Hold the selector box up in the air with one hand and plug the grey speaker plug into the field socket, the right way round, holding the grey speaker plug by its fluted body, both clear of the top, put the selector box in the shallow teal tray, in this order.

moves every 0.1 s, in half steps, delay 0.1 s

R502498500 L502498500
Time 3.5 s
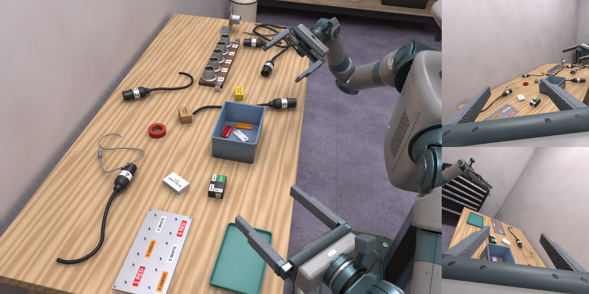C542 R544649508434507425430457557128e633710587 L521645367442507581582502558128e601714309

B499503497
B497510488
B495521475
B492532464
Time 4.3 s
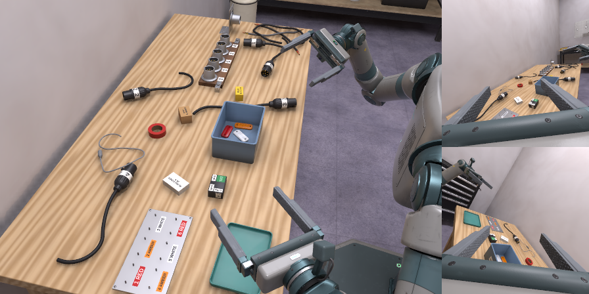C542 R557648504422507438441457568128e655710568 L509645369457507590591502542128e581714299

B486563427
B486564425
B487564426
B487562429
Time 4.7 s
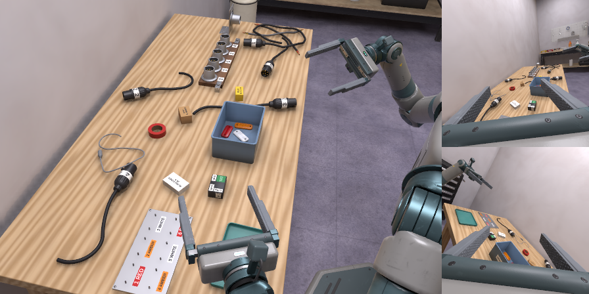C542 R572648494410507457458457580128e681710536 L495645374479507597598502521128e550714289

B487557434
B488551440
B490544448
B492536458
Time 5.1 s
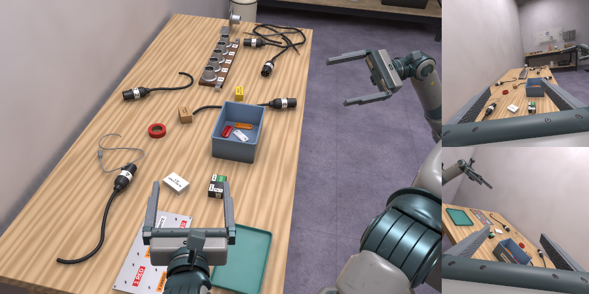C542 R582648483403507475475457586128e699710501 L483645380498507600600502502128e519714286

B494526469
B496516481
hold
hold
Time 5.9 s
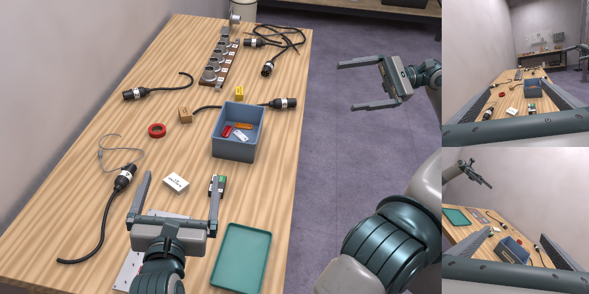C542 R586648479402507483482457588128e704710483 L479645384506507600600502494128e504714288

hold
hold
R495504495500498498500 L495504507498498500500
R483508492503494494496 L486510518496498499492
R462518483504488488500 L467522540492496499500
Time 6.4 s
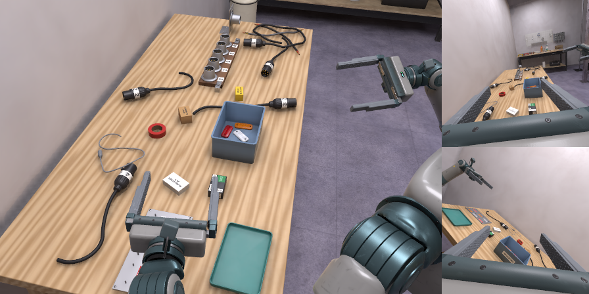C542 R585649478402508482481457588128e704710484 L478646384506507600600502494128e504714288

R441530476506482483496 L450532560488494498485
R420540467507476479500 L433546580484490498500
R406548462508472473496 L422552591480488497492
R397552456510470471500 L415558598478486497500
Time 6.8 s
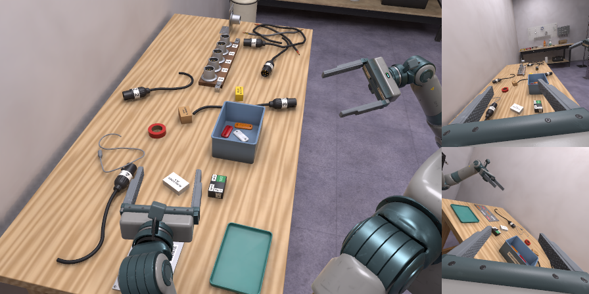C542 R575654474405518473468457584116e696707490 L470651395503514599600500497105e500711289

R395556454510468469496 L412560602478486497493
R393556454510468467500 L412560602478486497500
R395556454510468467497 L412560602478486499492
R395554454512468467500 L412560602478486499500e436450556
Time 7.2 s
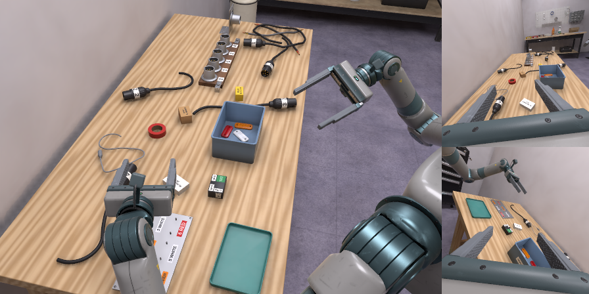C542 R557663467416535458446460574109e675702500 L455661412497526596600498504090e490702292

R395554454512468469496 L412560602478486499492e438458575
R397554456510468469500 L412558602478486497500e442468593
R397554456510468469496 L412558602478486497493e448476606
R396554458510468467500 L412558602478486497500e454484619
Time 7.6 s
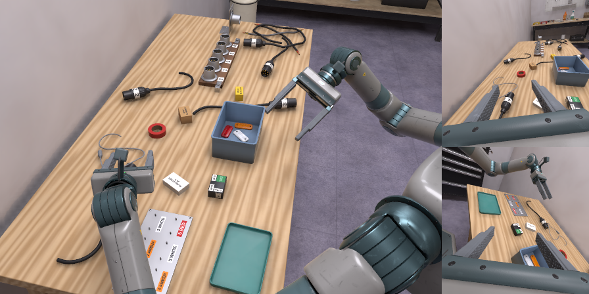C542 R540672460433551446427468560101e650696504 L441672429491538592599498511075e480695303

R398554459512468469496 L414556602478486499492e461486628
R398552459512468469500 L414556602478486499500e468486635
R400552459510468469496 L414556602478486499493e474482640
R400550461510468469500 L414556602476486499500e480478643
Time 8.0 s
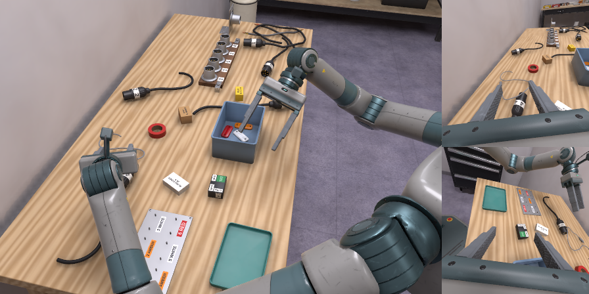C542 R522682454455564439412479543093e625688502 L426682445486549586598498518060e473692322

R402550461510468469500 L416556602478486499494
R410544464512472473500 L423550595478486499500
R421538470509476477497 L433544584482488500500
R442528478508482483500 L449532564486490500500
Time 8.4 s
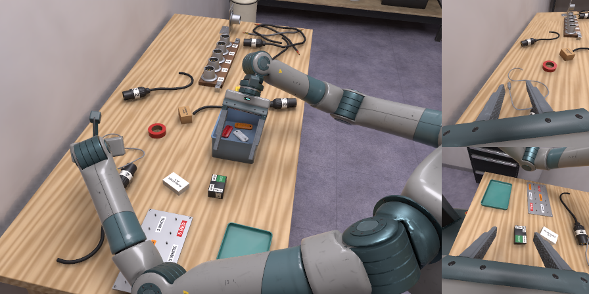C542 R506690448478573436404494526090e601677494 L412691461481560578597499525054e470688344

R462518485506488489500 L466520546490494501500
R479510491 L483508526
R491504495502498498500 L494502513496498499497
L499498504498498500497
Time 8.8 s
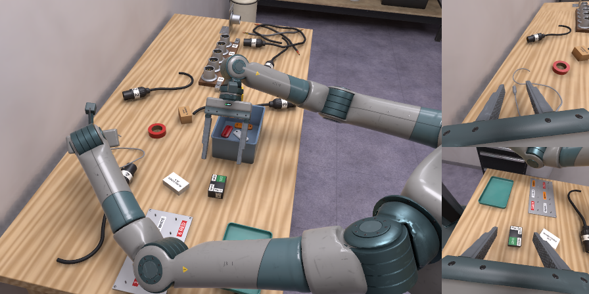C542 R499693446488576436402500519090e589670486 L406695469479564574596500527053e470683357

R502498498 L502496500
hold
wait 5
R506496499 L504494501
R506494499
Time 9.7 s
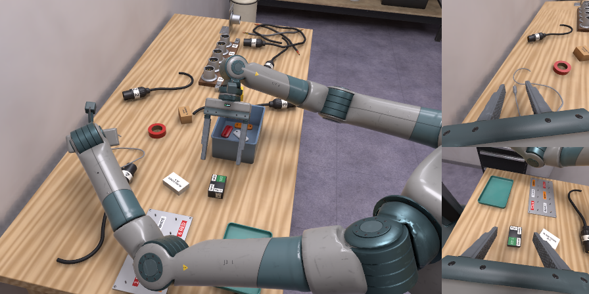C542 R499693446488577437402500519090e588669485 L406695469479565573596500528051e470683358

hold
hold
hold
hold
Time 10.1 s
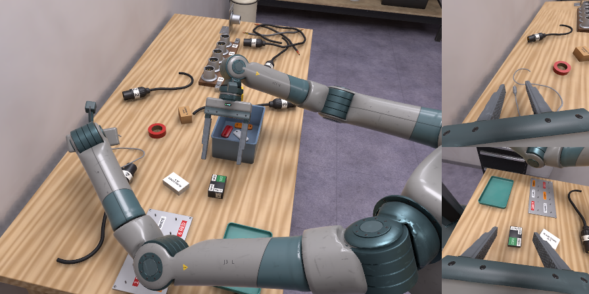C542 R500693446488576437402500519090e588669486 L406695469479565573596500528051e470683358

R502510496500500500497 L501508504500500500497
R499526492500500500489 L497522510500498500490
R496552483 L491548521
R493572475500498500494 L486568530500498500494
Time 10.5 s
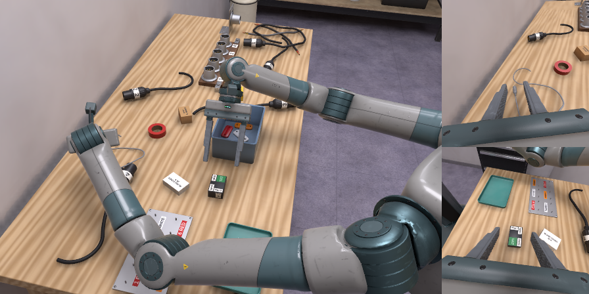C542 R499695445488577437402500519079e589670485 L405697470478565573596500528041e470683358

R493582473 L483578534
R495580475500498500497e495546473 L484574530
R497568479e497540475 L491560523
R498552484e497532479 L496546514500498502497
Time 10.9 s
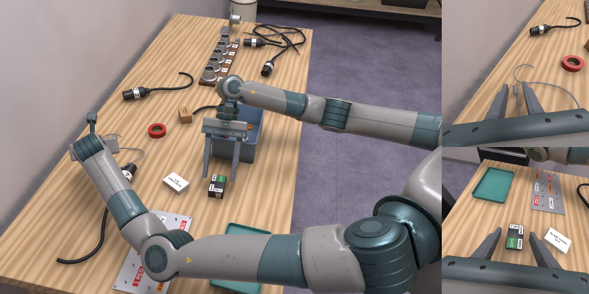C542 R498709441489576436402500518070e588677482 L402710476479565573596499529035e472685364

R501536490 L499530508
R503522492 L499518504
R502510496 L502508500
hold
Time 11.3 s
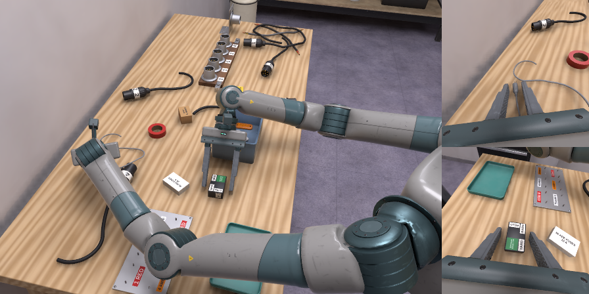C542 R497715439489576436402500518070e588681480 L401715477478565573596500529032e474687366

hold
hold
R502498500500500500460 L502496500500500500468
R502498500500500500460
R502498500500500500460
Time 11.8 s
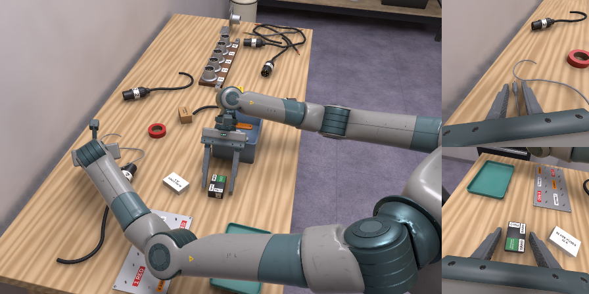C542 R497715439489576436402500518062e588682480 L402716477477565573596500529030e474687366

R504498499500500500490
R504498499502500500490
R504498499500500500490
hold
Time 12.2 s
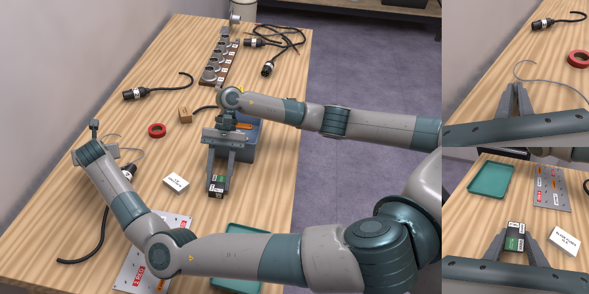C542 R497715439489577437402500518044e588682480 L401716477478565573596500529012e474687366

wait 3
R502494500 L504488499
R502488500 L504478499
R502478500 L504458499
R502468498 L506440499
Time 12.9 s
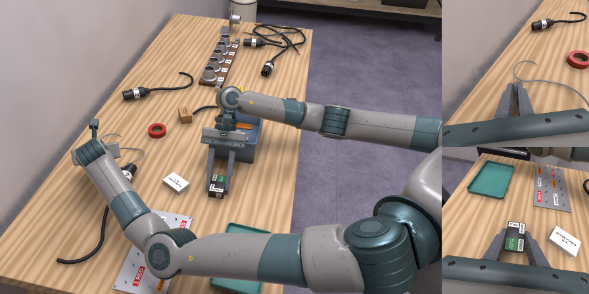C542 R497715439489576436402501518044e588681480 L402715477478565573596500529012e474687366

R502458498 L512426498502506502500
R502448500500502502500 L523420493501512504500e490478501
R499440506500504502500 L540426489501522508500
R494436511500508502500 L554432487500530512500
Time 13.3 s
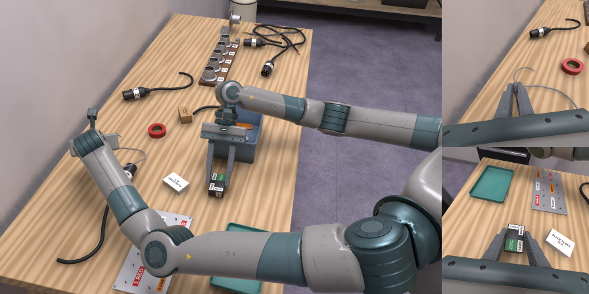C542 R497709439489576437402500518046e588678481 L403705477479564574596501527012e472683365

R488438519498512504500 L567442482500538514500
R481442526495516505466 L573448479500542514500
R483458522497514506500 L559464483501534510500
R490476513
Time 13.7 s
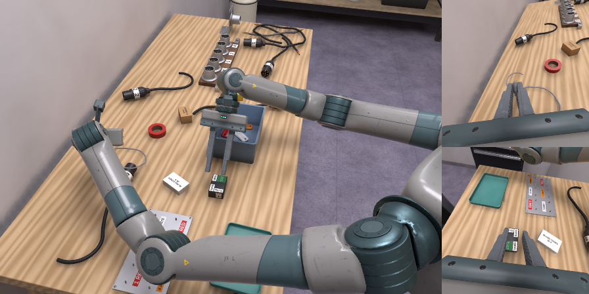C542 R495699442484576437403499524033e588674483 L412695474488563577599508509012e470683360

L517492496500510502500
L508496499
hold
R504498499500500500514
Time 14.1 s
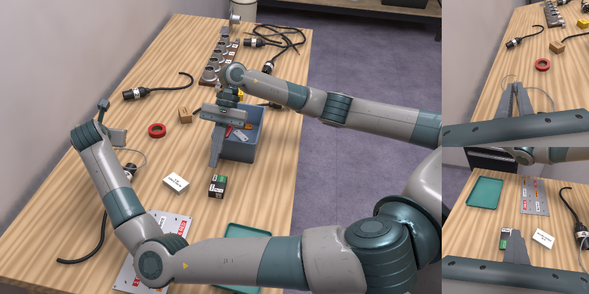C542 R493697444480575437404498527000e588673484 L416692473493563578599511500012e470682359

R506500499
R508502499500498500540
R514508500502494498500
R520514499502490496529
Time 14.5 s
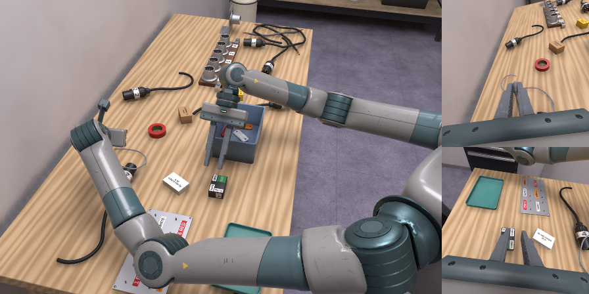C542 R494697443480575437404498527044e588673484 L416692473493563578599511500012e470682359

R523528495502488496500
R522542489502488496500
R518556484
R510566481
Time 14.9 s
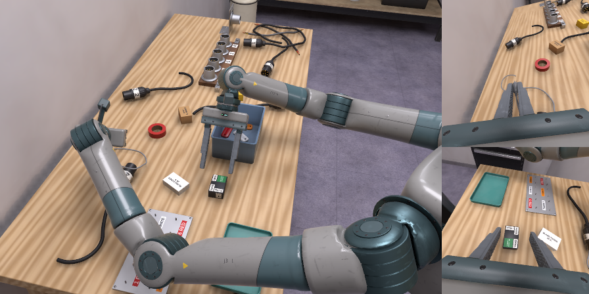C542 R497701443485576437402499522073e588674484 L416692473493563578599511500012e470682359

R504564482
R502556486500498500496
R502540488
R503528492
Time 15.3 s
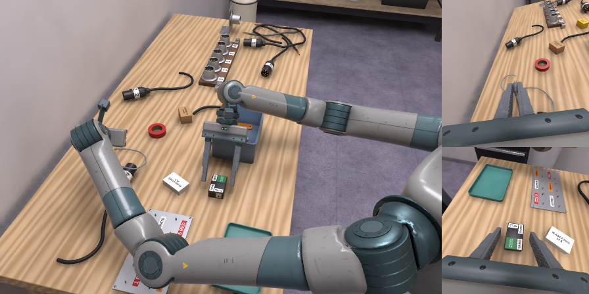C542 R497712440487577437402500520073e589680482 L416692473493563578599511500012e470682359

R503516494
hold
hold
R502498500500502500460
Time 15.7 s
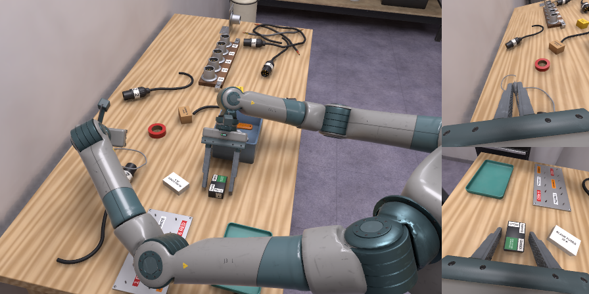C542 R497715439488577437402500519069e589682481 L416692473493563578599511500012e470682359

R502498500500500500460
R502498500500500500460
R502498500500500500490
R502498498500500500490
R502498498500500502490
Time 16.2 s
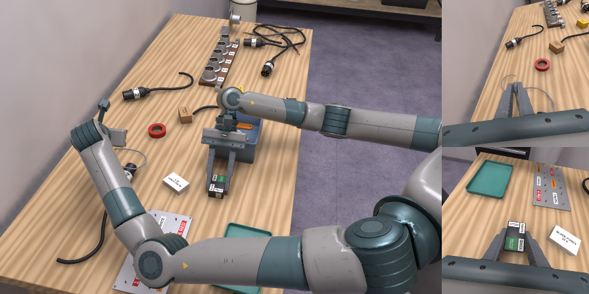C542 R497716439488577437402500519045e589682481 L416692473493563578599511500012e470682359

hold
hold
R504498501500500500500
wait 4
R502490500 L508494497500504502500
R502478498 L517488494499508504500
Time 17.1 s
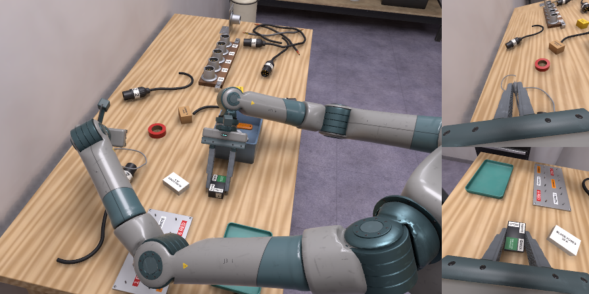C542 R497716439488577437402500519045e589682481 L416692473493563578599511500012e470682359

R502458498 L532480490501516506500
R502440500500502500500 L546472486501524508500
R497426508500506502500 L561466482500534512500
R488418517498512504500 L571460479500540514500
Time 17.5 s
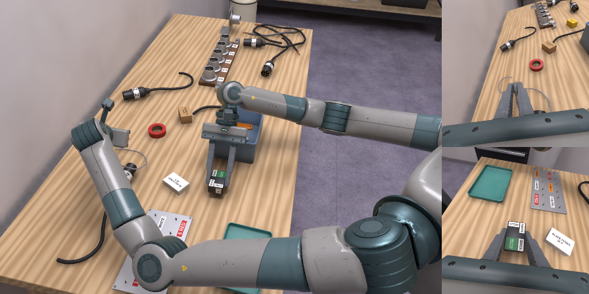C542 R497709439487577437402500520045e589679482 L421690472498562578598515491012e470682357

R474416533495520505500 L577456478500544516500
R462420547493528509500 L579454478500546516500
R452424560493536511500e504476515 L582454476500548516500
R445430567490542513500 L582456474498548516500
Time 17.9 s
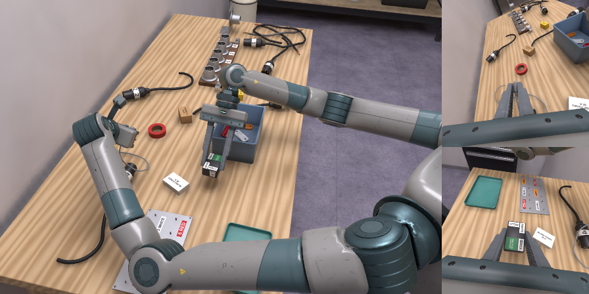C542 R492696445478575437405498531045e589673484 L433683468511563577592524468012e468680354

R442430573490544513500 L582456474498548516500
R440432575490546515500 L580456472500546516500
R440432577490546515500 L580456472500546516500
R442434577490546515500 L578456472500546514500
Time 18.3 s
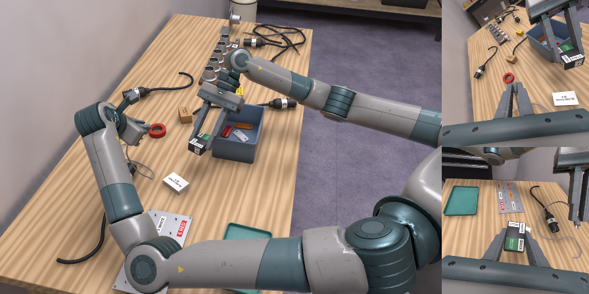C542 R482685457458569441416494554045e590670487 L446676464525565572578531445012e467677353

R446436572490542513500 L574458475500542514500
R453444565493538511500 L565464478500538512500
R466456548495528509500 L551472482499530510500
R478468533497520508500 L534480486499520506500e501492520
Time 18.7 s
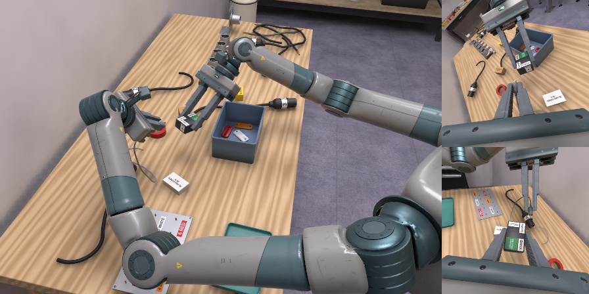C542 R473676468441563450431492572045e591666489 L457670460535567565560537429012e466674354

R488480519498512504500 L521488493499512504500
hold
L506496499
hold
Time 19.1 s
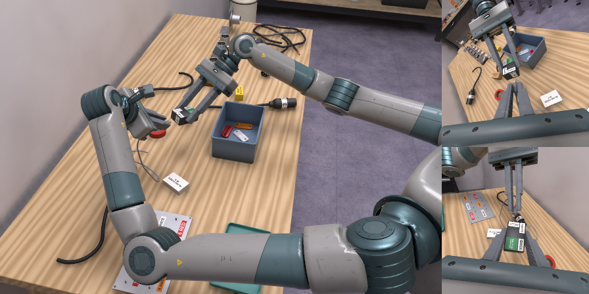C542 R471673472436561453436492576045e592665490 L460669459538568563554538425012e466673356

hold
hold
L508498503500500502500
L511500507
L519500512501500506500
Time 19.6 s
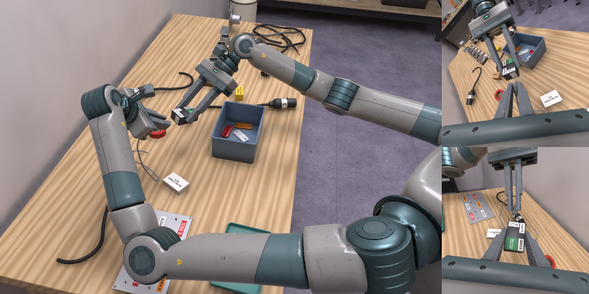C542 R471673472436561453436492576045e592665490 L460669459538568562554538425012e466673356

L522502517
L524502517
L522504515500500502500
L520502515500502502500
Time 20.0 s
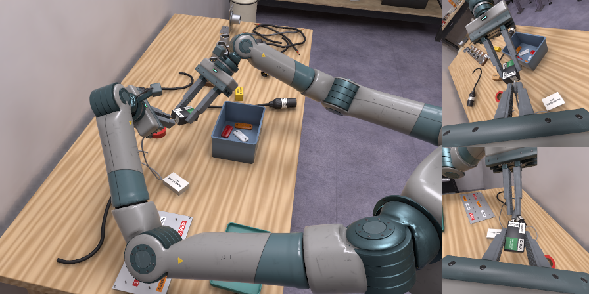C542 R471673472436561453436492576045e592665490 L463669462537569563553540425012e467674357

L520502515
L522502515
L524502515
L524502515
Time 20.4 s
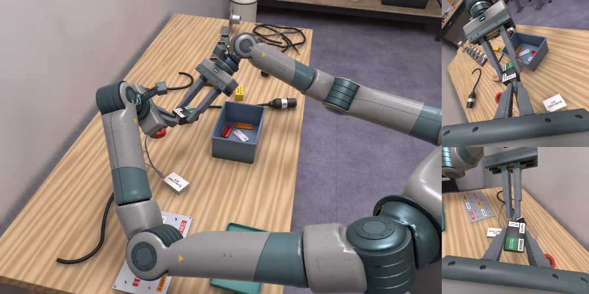C542 R471673472436561453436492576045e592665490 L465670464536570562552540425012e467674358

L522502515
hold
L513500506
L508498501
